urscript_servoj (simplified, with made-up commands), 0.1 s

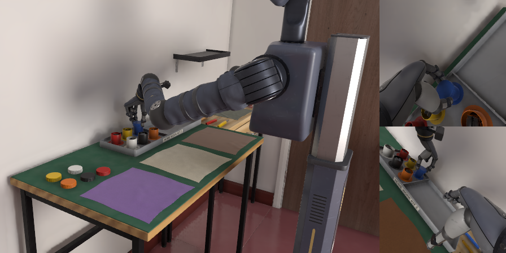R joints 70 84 -88 124 -132 28 -142, 496 -284 122, 27 12 -96, 87 41 29, 96, tips 15 -12 123, 21 106 124, 4 106 125, -13 107 122, -28 104 102. L joints 61 0 -58 61 31 -67 35, 672 -69 68, 0 -4 -100, -95 30 -1, 37, tips 16 -20 124, 22 -72 125, 7 -72 125, -10 -43 56, -22 -42 51. Torso joints 650. Base. Camera -226 1129 541, 45 -84 -31, -87 -49 5
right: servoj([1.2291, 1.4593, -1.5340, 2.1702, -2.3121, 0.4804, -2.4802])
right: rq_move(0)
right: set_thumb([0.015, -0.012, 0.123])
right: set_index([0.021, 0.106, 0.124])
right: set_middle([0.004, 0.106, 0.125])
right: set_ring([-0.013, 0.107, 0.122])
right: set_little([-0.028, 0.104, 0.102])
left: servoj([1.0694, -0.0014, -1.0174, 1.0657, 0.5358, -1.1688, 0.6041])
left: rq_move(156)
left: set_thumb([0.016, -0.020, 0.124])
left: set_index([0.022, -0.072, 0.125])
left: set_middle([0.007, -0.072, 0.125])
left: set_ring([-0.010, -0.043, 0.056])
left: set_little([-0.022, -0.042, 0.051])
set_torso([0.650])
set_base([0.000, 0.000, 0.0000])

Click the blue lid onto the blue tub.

left: servoj([1.0748, -0.0035, -1.0147, 1.0622, 0.5388, -1.1718, 0.6008])
left: rq_move(196)
left: set_thumb([0.018, -0.059, 0.110])
left: set_index([0.021, -0.051, 0.119])
left: set_middle([0.006, -0.054, 0.119])
left: set_ring([-0.010, -0.044, 0.055])
set_base([0.000, 0.000, -0.0002])
